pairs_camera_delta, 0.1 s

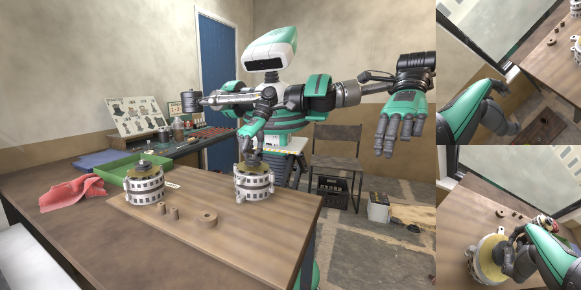R 118 42 708, 6 96 26, -83 20 -53, 8, tips 15 30 107, 20 62 109, 7 45 65, -10 42 57, -22 41 52. L 406 6 494, 4 97 25, 73 -20 65, 68, tips 15 -5 124, 24 -88 125, 6 -88 125, -10 -40 66, -21 -39 59. Base. Camera 371, -5 -97 -25

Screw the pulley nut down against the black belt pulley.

R: position x=+0 y=+2 z=+1 rotation rx=+0.1 ry=+0.1 rz=+0.1 grip=+2 thumb thumb_x=+0 thumb_y=-2 thumb_z=+0 index index_x=+2 index_y=+0 index_z=+0 middle middle_x=+0 middle_y=+0 middle_z=+0 ring ring_x=+0 ring_y=+0 ring_z=+0 little little_x=+0 little_y=+0 little_z=+0 | L: position x=+0 y=+0 z=+0 grip=+1 thumb thumb_x=+0 thumb_y=+1 thumb_z=+0 index index_x=-1 index_y=-1 index_z=+0 middle middle_x=+0 middle_y=+0 middle_z=+0 ring ring_x=+0 ring_y=+0 ring_z=+0 little little_x=+0 little_y=+0 little_z=+0 | base forward=+0 left=+0 turn_left=+0.0
